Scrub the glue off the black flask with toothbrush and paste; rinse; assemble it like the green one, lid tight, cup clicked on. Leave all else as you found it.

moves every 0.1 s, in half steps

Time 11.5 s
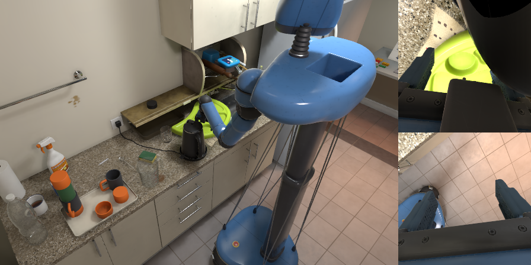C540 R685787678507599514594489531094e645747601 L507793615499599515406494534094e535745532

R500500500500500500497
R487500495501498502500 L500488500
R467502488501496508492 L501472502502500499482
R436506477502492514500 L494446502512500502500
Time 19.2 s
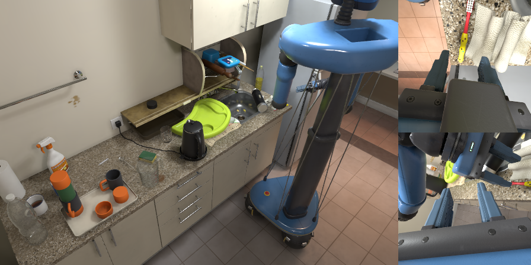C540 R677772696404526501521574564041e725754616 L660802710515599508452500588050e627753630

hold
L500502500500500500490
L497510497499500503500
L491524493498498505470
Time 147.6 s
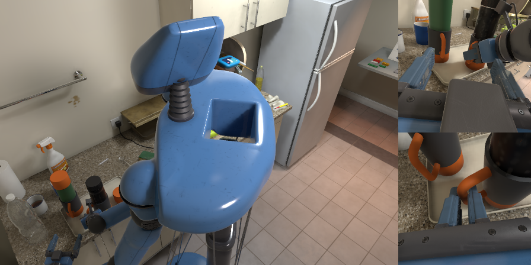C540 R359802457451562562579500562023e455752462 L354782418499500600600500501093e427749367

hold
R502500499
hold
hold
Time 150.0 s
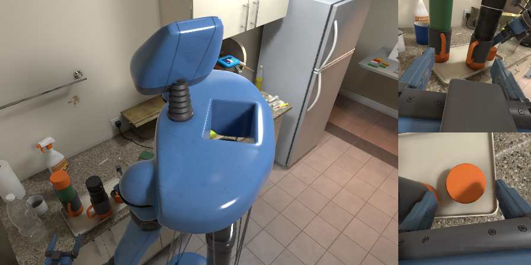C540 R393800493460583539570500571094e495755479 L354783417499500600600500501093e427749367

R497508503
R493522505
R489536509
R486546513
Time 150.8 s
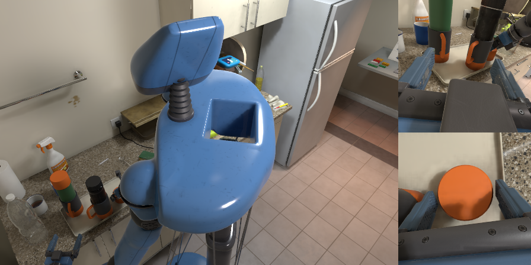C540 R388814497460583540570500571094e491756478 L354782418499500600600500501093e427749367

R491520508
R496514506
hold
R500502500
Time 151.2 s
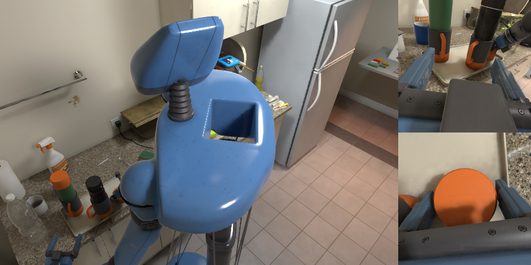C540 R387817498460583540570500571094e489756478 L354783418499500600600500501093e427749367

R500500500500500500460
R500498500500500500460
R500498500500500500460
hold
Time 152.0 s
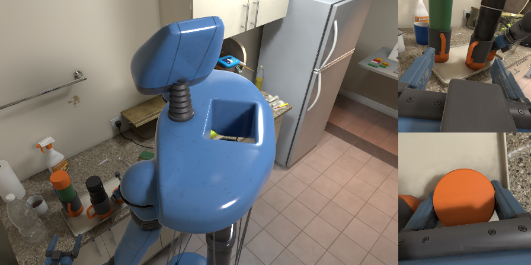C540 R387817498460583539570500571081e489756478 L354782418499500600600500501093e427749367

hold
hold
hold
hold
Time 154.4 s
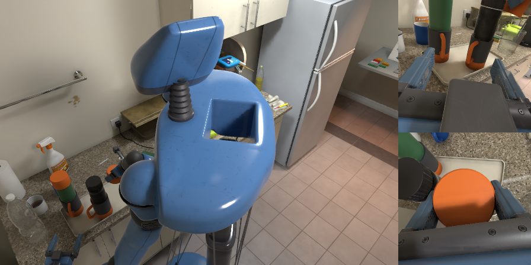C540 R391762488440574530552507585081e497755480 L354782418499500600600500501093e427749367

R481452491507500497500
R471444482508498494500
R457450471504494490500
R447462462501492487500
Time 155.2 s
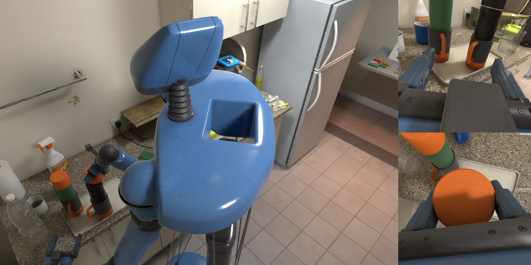C540 R371749476447581524541499591081e461754474 L354783417499500600600500501093e427749367

R479518487
R494512496
R500506500500498500500
hold
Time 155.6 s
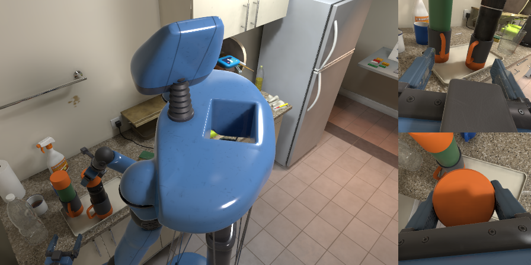C540 R368752474448583521537500593081e460754474 L354782418499500600600500501093e427749367

hold
R500500500
R500504500
R502508499
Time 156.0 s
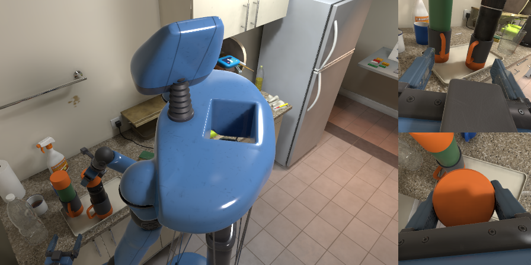C540 R368753474448583521537500593081e460754474 L354783418499500600600500501093e427749367

R502510499
R502512499
R500514500
R500512500
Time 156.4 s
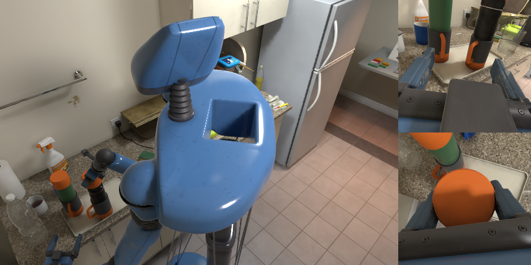C540 R368755474448583521537500593081e462755474 L354782418499500600600500501093e427749367

R500512500
R500510500
R500510500
R500510500
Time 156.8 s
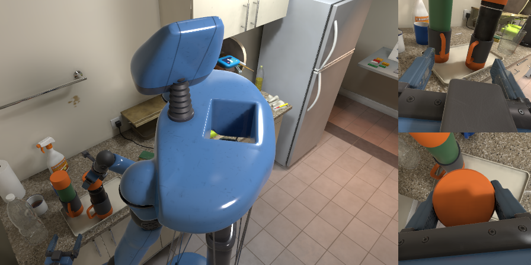C540 R368758474448583521537500593081e463755474 L354782418499500600600500501093e427749367

R500510500
R500510500
R502510499
R502510499
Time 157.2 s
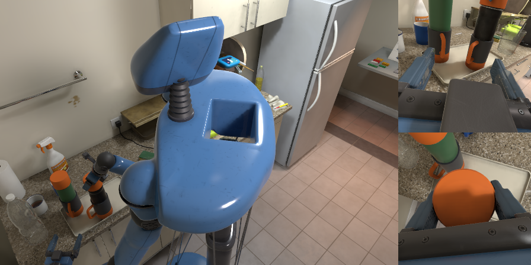C540 R368760474448583521537500593081e465755475 L354783418499500600600500501093e427749367

R502512499
R502516499
R500520500
R498526501
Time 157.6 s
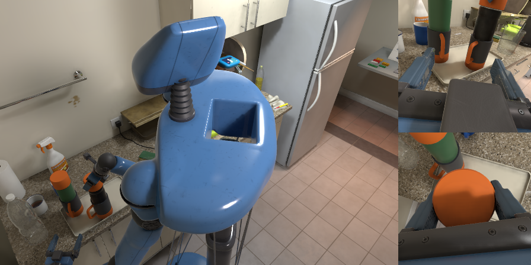C540 R369760474447582522537500593081e466755475 L354782417499500600600500501093e427749367

R498530501
R498532501
hold
hold
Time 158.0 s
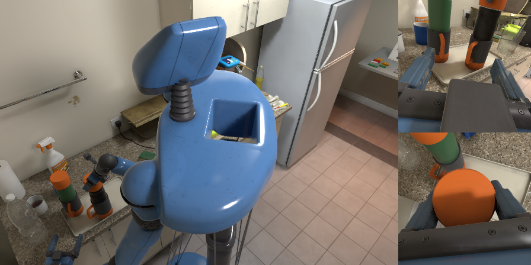C540 R368761474445581521537501593081e467755475 L355782417499500600600500501093e427749367

hold
R501534502
R501538502
R499542503
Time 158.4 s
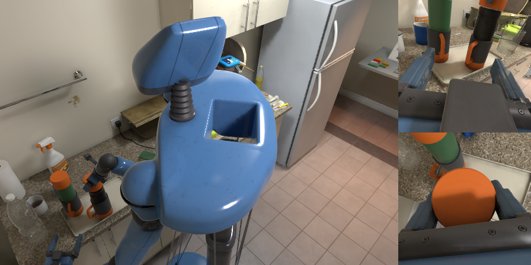C540 R369761474445581521537501593081e467755475 L355782417499500600600500501093e427749367

R499544503
R499546503
R498542501
hold
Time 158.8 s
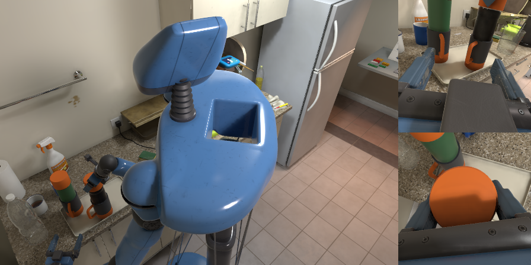C540 R369763474445581521537501593081e468755475 L355782417499500600600501501093e427749367

hold
hold
R499534503
R501528502499500494500
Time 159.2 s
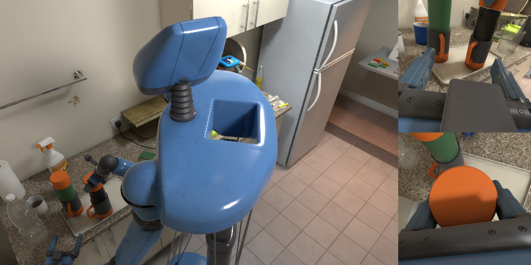C540 R369763474445581521537501593081e468756475 L355782417499500600600501501093e427749367

R500518500498500496500
R500508500499500498500
R499502498500500500500
R499498498500500500513
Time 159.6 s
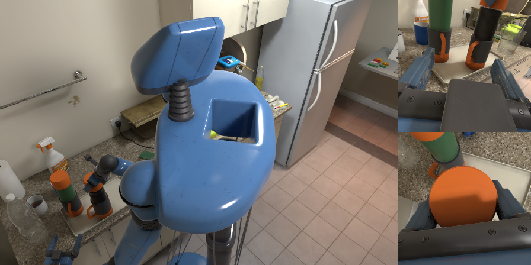C540 R368763474445581521537501593081e468756475 L354782418499500600600500501093e427749367

hold
hold
R502498499
hold
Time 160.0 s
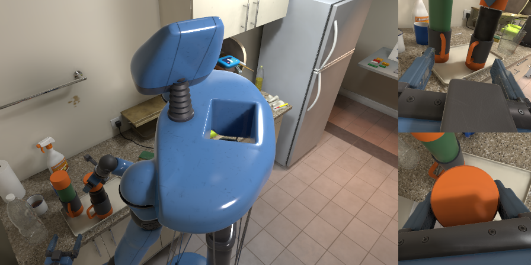C540 R368763473445581521537501593093e468756475 L354782418499500600600500501093e427749367

hold
R500498500
R506490498
R513478495
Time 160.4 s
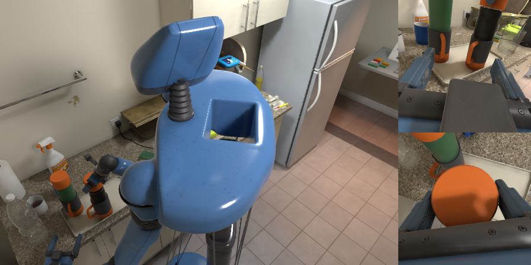C540 R369762473445581521537501593094e468756475 L354782418499500600600500501093e427749367

R523462492
R532450488
R544452481
R553464475
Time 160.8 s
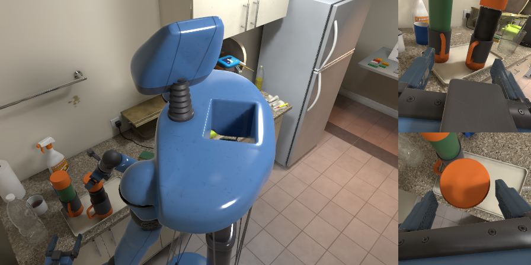C540 R376752470445581521537501593094e468755474 L354782418499500600600500501093e427749367

R559480470
R561492470
R548498475
R532500484500500500500
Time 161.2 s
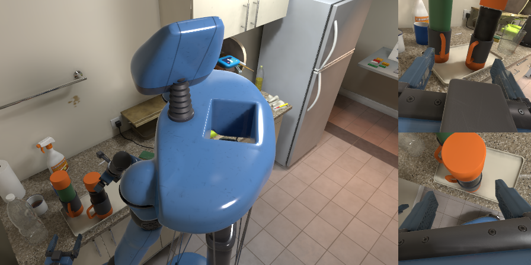C540 R388749464445581521537501593094e474756475 L354782418499500600600500501093e427749367

R516502491
hold
hold
hold
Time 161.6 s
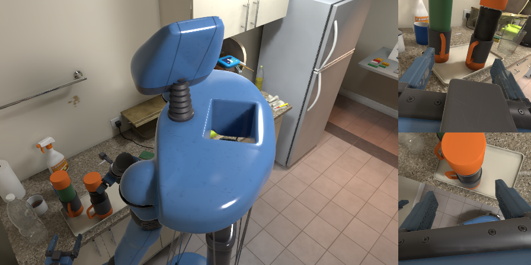C540 R390749463445581521537501593094e476756476 L354782418499500600600500501093e427749367

hold
hold
hold
hold
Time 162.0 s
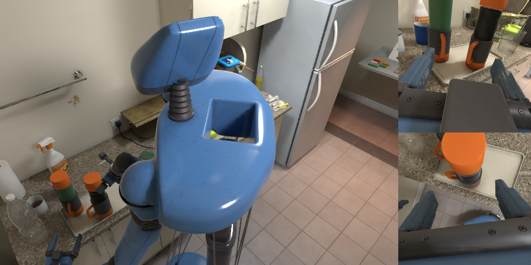C540 R390749463445581521537501593094e476756476 L354782418499500600600500501093e427749367

hold
hold
hold
hold
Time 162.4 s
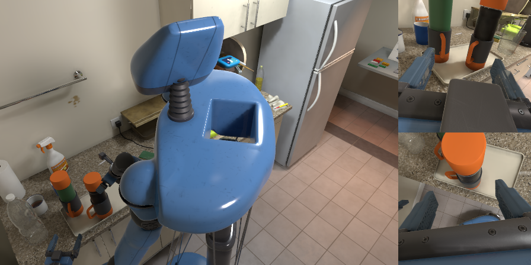C540 R390749463445581521537501593094e475756476 L354782418499500600600500501093e427749367

hold
hold
hold
hold
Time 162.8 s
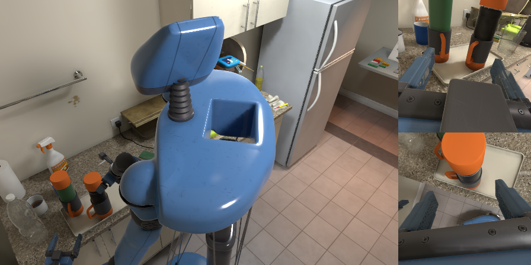C540 R390749463445581521537501593094e476756476 L354782418499500600600500501093e427749367

hold
hold
hold
hold
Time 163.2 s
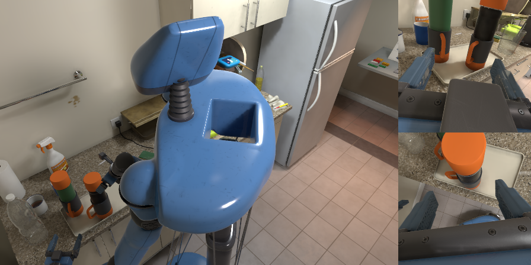C540 R390749463445581521537501593094e476756476 L354782418499500600600500501093e427749367

hold
hold
hold
hold
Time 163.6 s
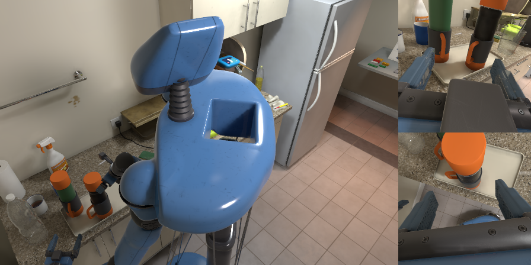C540 R390749463445581521537501593094e476756476 L354782418499500600600500501093e427749367

hold
hold
hold
hold
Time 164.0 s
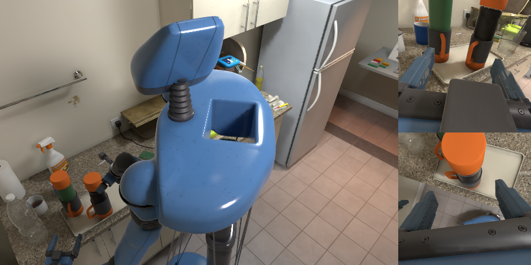C540 R390749463445581521537501593094e476756476 L354782418499500600600500501093e427749367

hold
hold
hold
hold
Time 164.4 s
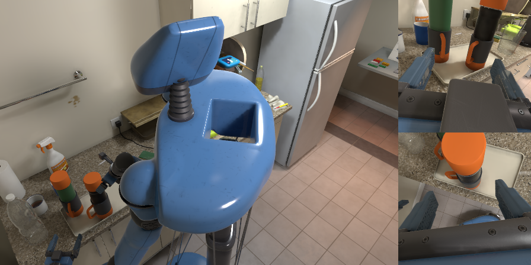C540 R390749463445581521537501593094e476756476 L354782418499500600600500501093e427749367

hold
hold
hold
hold
